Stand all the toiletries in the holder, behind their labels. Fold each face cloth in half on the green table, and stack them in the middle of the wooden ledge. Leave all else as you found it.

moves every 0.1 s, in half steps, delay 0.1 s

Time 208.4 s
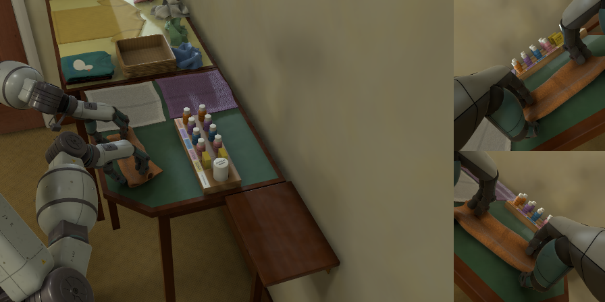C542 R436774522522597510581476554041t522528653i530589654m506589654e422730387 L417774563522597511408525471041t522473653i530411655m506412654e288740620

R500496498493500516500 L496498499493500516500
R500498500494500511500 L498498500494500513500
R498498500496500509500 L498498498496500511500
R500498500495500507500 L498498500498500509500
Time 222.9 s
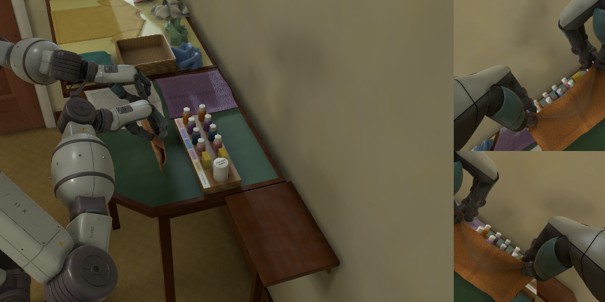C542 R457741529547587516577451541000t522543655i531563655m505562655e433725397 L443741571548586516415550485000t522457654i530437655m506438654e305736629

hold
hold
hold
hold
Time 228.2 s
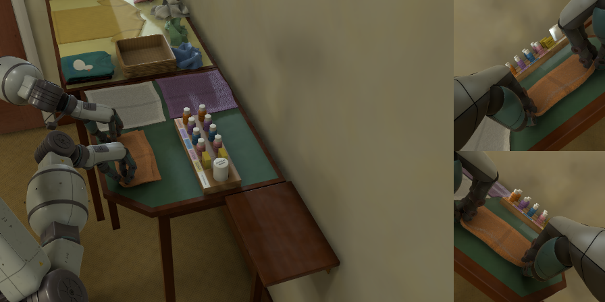C542 R431775520526596509585473544000t522543655i531563655m505562655e417736390 L416775562525596509405527482000t522458655i530437655m506439654e285736624

Re504496501 Le505496505
hold
hold
hold
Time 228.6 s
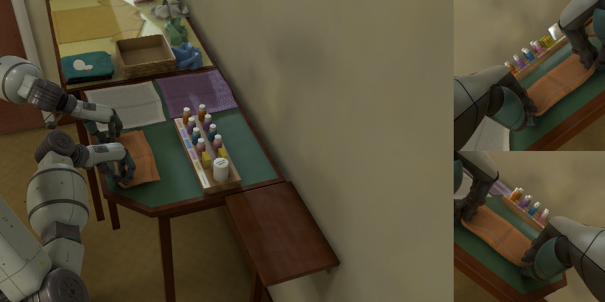C542 R430775520524597508586475545000t522543655i531563655m505562655e418736390 L416775562525597508405526482000t522458655i530437655m506439654e285735625

R500502500499500504500t501523492i498491496m501495497 L500502500499500506500t501479493i499511496m500503498
R502502502498500509500t500510496i499502499m501506499 L502502502498500511500t500491496i499499499m500493500
R504502501496500511500t500495498i499514501m501517500 L502502502496500511500t499505498i500486501m500483501
R504502501496500511500t500489499i500517500m501516500 L502502502496500509500t499510499i499484500m500485500
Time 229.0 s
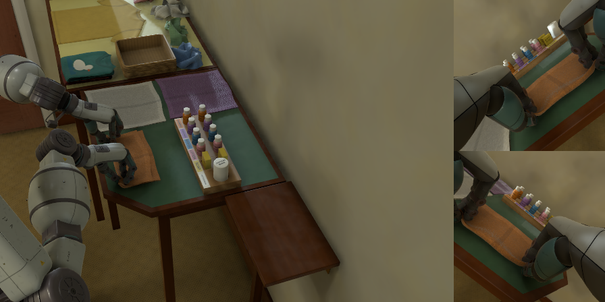C542 R430776520520598507587479545003t521544653i530568656m505568654e419736390 L416775562520598507404521482003t521457653i530435656m506432654e288736625

R504500499498500509500t500486500i500519500m501516500 L500502502498500509500t500512499i500480499m500483500
R502500500499500506500t500491500i500511499m500509500 L500502502499500506500t500508500i500480498m500487500
R502500498499500504500t500497500i500504499 L500502502499500504500i500486497m500492500
Ri500499499m500501500 L500502502498500502500t500503501i500496499m500499501
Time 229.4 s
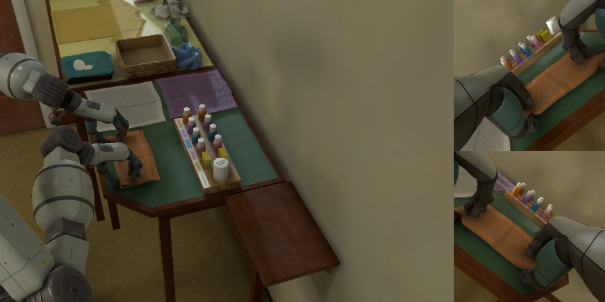C542 R430776520516599506588484545031t521532653i530585655m506583655e420735391 L415776562515599506403516482031t521466652i530414654m506415654e290736626

R502500500498500502500t500501500 L500502502498500502500i500504501
R502502500 Lt500503501
R502502500498500502500 L500502500500500502500m500501500
L498502500500500502500i500502500
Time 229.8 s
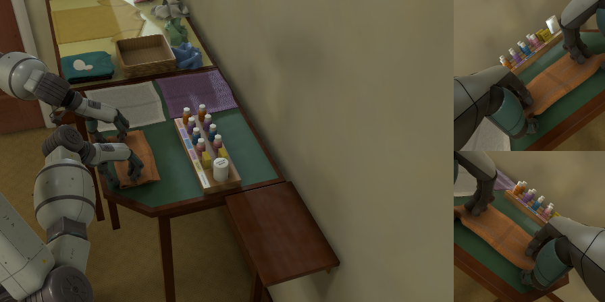C542 R431776520514599504588486545030t521533653i530583654m506583654e420735391 L415776563514599505403515481031t522467653i530415654m506416655e291735626

R502500500500500502500 L498502500498500502500
R502500500500500502500
Rm499501500 L500502502t499503501
R502502500 L500502502500500502500i500501500
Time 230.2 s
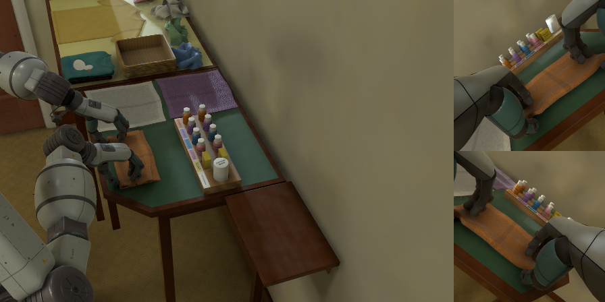C542 R431776519513599504588486545030t521533653i530583654m506583654e420735390 L415776563513599504403513481031t522467653i530416654m506416655e291735627

Lt499503501m500501499
hold
hold
Lm500501500
Rm501502501
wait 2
Lt498504500
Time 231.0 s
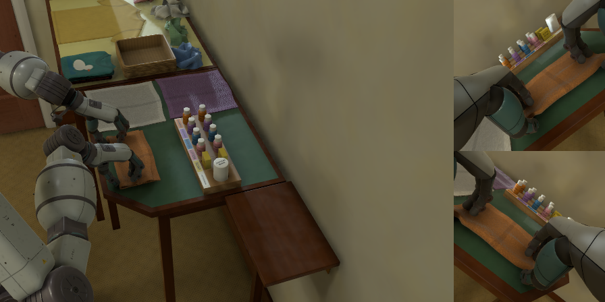C542 R431776519513599504588486545030t521533653i530583654m506584655e420735390 L415776563512599504403512481030t522467653i530417654m506417654e291735627

R500500500t500496500i500504500m500505500 Lt498508500i501497500m500496500
R500498500t500493500i500507500m500510500 Lt498513500i501492500m500491500
R500496500t500491500i500508500m500512500 L498498500t499515500i500491500m500488500
R500492500t500494500m500510500 L498494500t499514500
R500490500499500504500m500503500e509492506 L500492500500500500500t500511500i499498500m500497500
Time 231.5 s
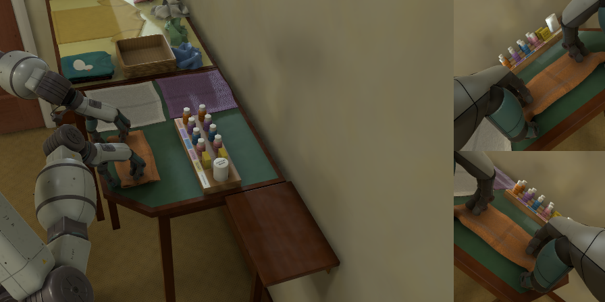C542 R431775519513599504588487545048t521525653i530591654m506595655e420734390 L415775563512599504403512481052t520480653i530408654m506406654e291735627

R500490500497500507500m500498500e514490508 L502490502499500504500t501501500m500501500
R500492500496500509500m500496500 L502490502497500507500t501495500
R500494500496500511500 L502492502496500509500t501493500
R500496502498500509500 L500496502498500509500
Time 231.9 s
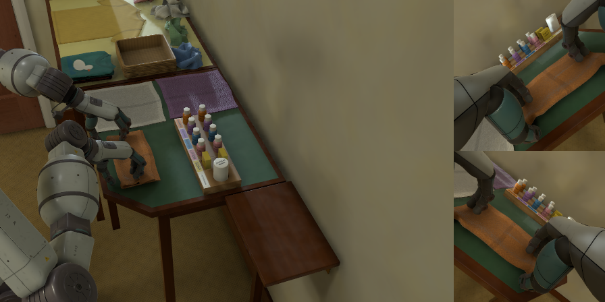C542 R431774519508600502589491546048t521524653i530592654m506593654e422733391 L415774563509600503402509481053t521481653i529408654m506407654e293735627

R500498500 Lt500497500
hold
hold
hold
hold
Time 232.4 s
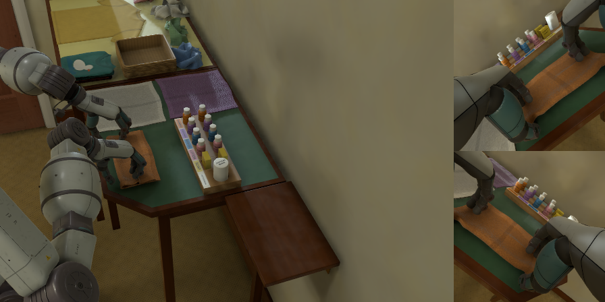C542 R430773519506600502589494546048t521524653i530592654m506593654e423733392 L415773563506600502402506481049t521477653i529408654m506407654e295735628

R500502500
R500504500 L502502500
R500506500 L502506500
R500508500 L502508500
R500510500500502500500 L500508500498498500500
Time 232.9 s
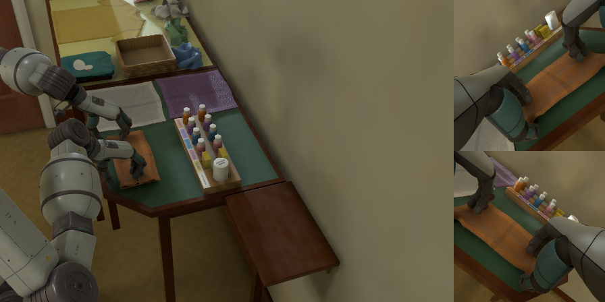C542 R431774519506600502589494546048t521524653i530592654m506592654e423733392 L415774563506600502402506481049t521477653i529408654m506407654e295735628

R500510500 L500508500
R500508500 L500506500
R500504500 L502504500
hold
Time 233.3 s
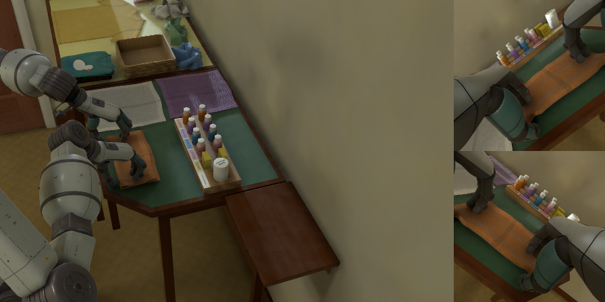C542 R430776519506600502589494545048t521524653i530592654m506592654e422734392 L415775563506600502402506480049t521477653i529408654m506407654e295735627

R500502500
hold
L500502500
Rm499500500 Li501499500
Lm500501501
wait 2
R502500502 L502500502
R504500501i500501501 L504500501
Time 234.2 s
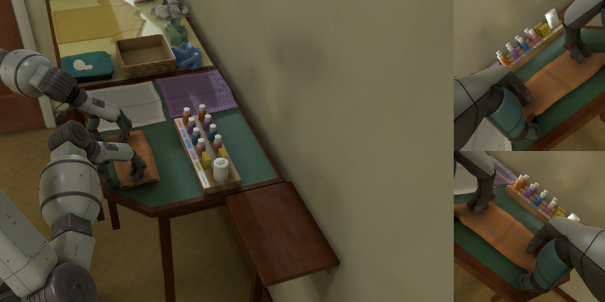C542 R430776519506600502589494545048t521524653i530592654m505592654e422734392 L415776563506600502402506480048t521477653i530408654m506408655e295736627

R507500503 L505500503
R509500502m501500500 L507502503m500499500
R509500502 L507502503
R509500502 L508500500i499500500m500498500
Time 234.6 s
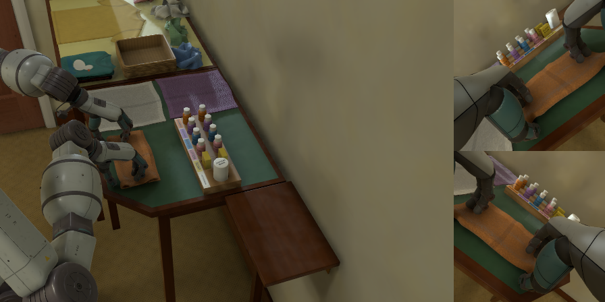C542 R432776520506600502589494545048t521524653i530592655m506592654e422734392 L417776563506600502402506480048t521477653i530408654m506409655e295736627

R509502502i500500499 L506500501
R509500502 L507500503
R509500502 L507502503m500498500
R507500503 L507500503
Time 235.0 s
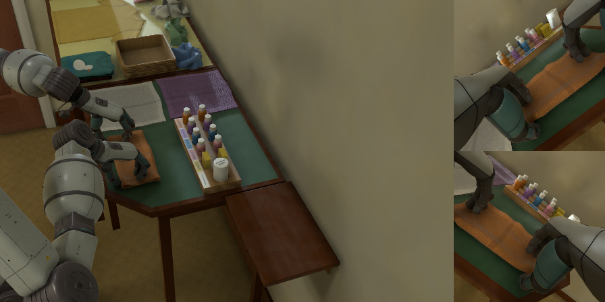C542 R433776520506600502589494545048t521524653i530592654m506592654e423733392 L418776564506600502402506480048t521477653i529408654m506408655e296736627

R507502503 L506500501
L504500501
R504500501 L504502501
Rm499501500
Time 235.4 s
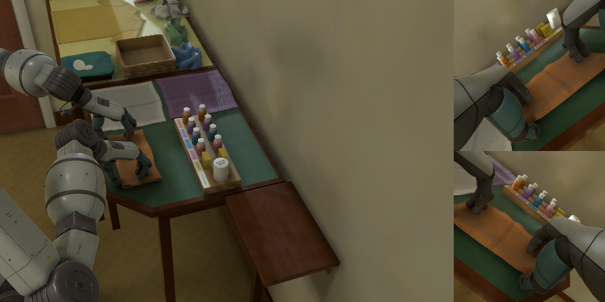C542 R434776521506600502589494545048t521524653i530592654m506592654e423733393 L419776564506600502402506480049t521477653i529408654m506407654e297736627

Rm499501501
Li501500500
hold
Rm500501500
Rt500504500i500498501m500496500 L502500500500500498500t500497500i500503500m500503500
R502502502502500498500t500505500i500496500m500494499 L502500502501500496500t500495500i500504500m500505500
R505502503501500496500t500505500i500495500 L504502501501500496500i500504500
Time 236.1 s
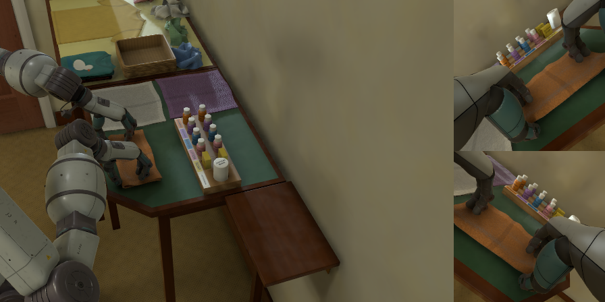C542 R435776521506600502589494545046t521525653i530591655m505591655e423733393 L419776564506600502402507480046t521475653i530409654m506409654e297736627

R505502503501500496500t500504500i500494500m500494500 L504502501501500496500t500496500i500504500m500505500
R505500503501500496500t500504500m500495500 L506502501501500496500t500496500i500504500m500505500e502498502
R505502503t500504500i500495500m500495500 L506500501t500496500i500504500m500505500
R505502503t500504500i500494500m500495500e506494501 L506500501502500498500t500496500i500504500m500505500
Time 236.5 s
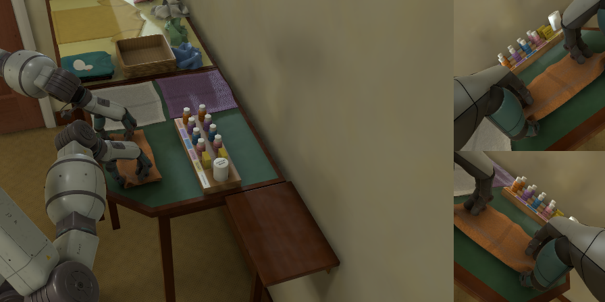C542 R436776521509600503589491545034t521530653i530585655m505584655e423734393 L420776564509600503402510480035t521470653i530415654m506414654e297736627

R507500503502500498500t500505500i500494500m500495500 L506500501t500496500i500504500m500505500
R507498503t500505500i500494500m500495500 L506500501502500498500t500496500i500504500m500505500
R505500503502500498500t500505500i500494500m500495500 L506500501t500496500i500504500m500505500
R505500503501500496500t500505500i500494500m500495500 L506500501501500496500t500496500i500504500m500505500
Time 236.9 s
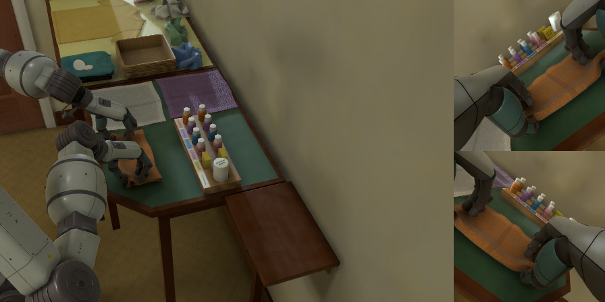C542 R437776522510599503589490545024t522535653i530579655m505579655e424733393 L422776565510599504403511480027t522467653i530419654m506419655e297737626

R505500503t500505500i500494500m500495500 Lt500495500m500505500
R505500503501500496500t500505500i500493500m501494500 L504502501501500496500t500495500i500504501m500505500
R507500503501500496500t500505500i500493500m501494500 L506500501501500496500t500495500m500506500
R504502501501500494500t500505500i500493500m500494500 L506500501501500494500t500495500i500504500m500506500
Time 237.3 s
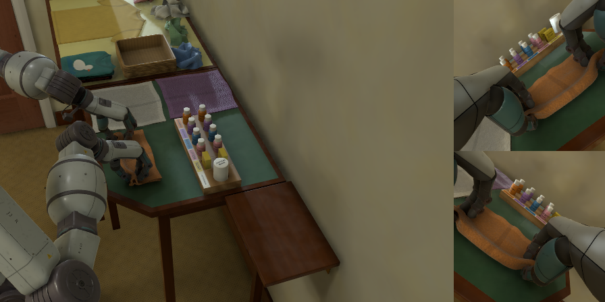C542 R438776523512599504589487544012t522540654i530573655m505573655e423733393 L423776565513599504403513481017t522462653i530423654m506425655e297737626

R504500501503500493500t499506499i500492499m500494499 L504500501503500493500t500495500i500506500m500506500
R504502501503500493500t499507499i500492498m500494499 L504502501503500493500t499494500i500506500m500506500
R505502503503500493500t499503499i500492498m500494499 L504502501502500491500t499494499i500506500m500507499
R505502503503500493500t500503499i500497499m500494500 L504502501503500493500t499497499i500507499m500507499
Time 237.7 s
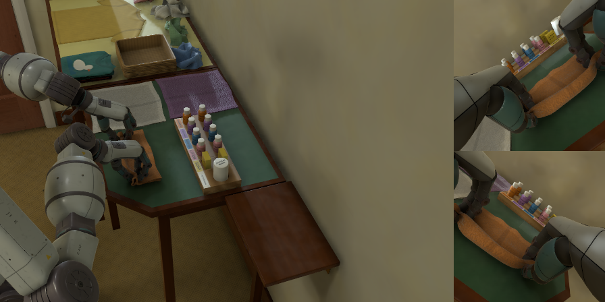C542 R439776523517598506588482544005t521541654i530566655m506567655e422734393 L424775565518598506404518481008t522459654i530430655m506431656e295738625

R503502504503500493500t500505498m500497499 L504502501503500493500i500507500m500508499
R504502501t501513497i499494498m500498498 Li500507499m500503499
Rt501520495i499490496m501496497 Lt500494498i500504499m500503498
Rt502524493i499486495m501494497 L504504501t500486497i499506497m501505497
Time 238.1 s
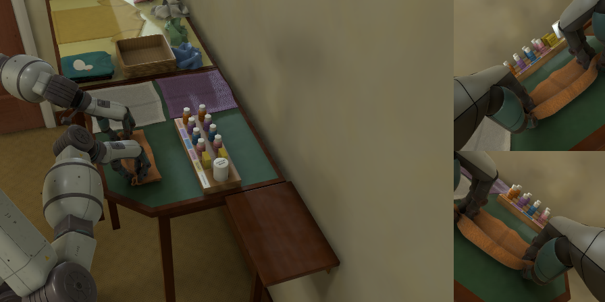C542 R440776523520598507587479544004t521541654i530565655m506565655e422734393 L425775565521597507404522481006t522461654i530435655m505434656e294738624

Lt501479494i499510495m501508496
Lt501476493i499512495m501509496
Rt502523493
Rm500494497
hold
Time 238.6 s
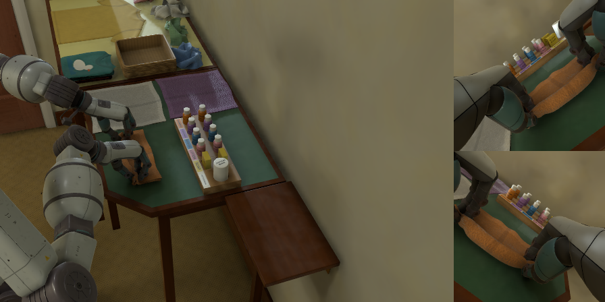C542 R440776523520598507587479544002t522542654i530565655m506565655e422734393 L425775565521597507404522481003t522458654i530435655m505435656e294738624

Ri499485494 Lt501478493
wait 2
R502500502500500498500m501493497 L502500502
R504496501 L502496502500500498500
R504490501 L504490501
R506484501502498498500 L506484501502502498500i499513495
R507478503501498496500 L509478502502502498500
